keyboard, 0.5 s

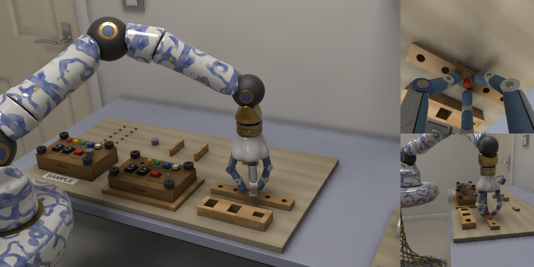R 74 716 1153, 0 100 0, 88 0 -48, 28, tips 0 -22 146, 19 11 146, -19 11 147. Base. Camera 766, -3 44 90, 100 7 0

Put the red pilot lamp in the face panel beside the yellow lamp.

> r1 x15 thumb 0 7 0 index -5 -3 0 middle 6 -4 0
